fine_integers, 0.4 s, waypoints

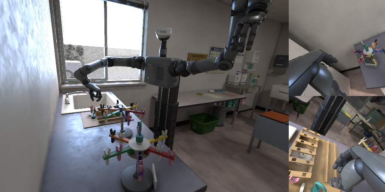R 536 -268 172, 3 -1 -100, -67 74 -3, 22, tips 17 28 124, 25 66 124, 6 66 124, -13 40 67. L 441 606 579, 0 0 -100, -100 0 0, 96, tips 17 13 122, 29 -106 123, 6 -107 125, -18 -107 121. Base. Camera 1104 707 535, -74 -62 -28, -65 75 6
53605,-26796,17163,-11279,29055,-300,2157,1704,2789,12375,2525,6602,12429,560,6589,12419,-1310,4017,6672,44066,60597,57928,22227,-22157,10,9600,1686,1263,12196,2906,-10597,12349,560,-10689,12459,-1799,-10703,12099,0,0,0

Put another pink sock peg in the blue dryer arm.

50335,-34851,11716,-13959,28072,32,2140,1711,2764,12378,2569,6605,12429,560,6597,12416,-1332,4027,6596,44040,60572,57976,22237,-22161,6,9600,1684,1262,12196,2906,-10596,12350,560,-10688,12460,-1799,-10704,12098,-1,0,3
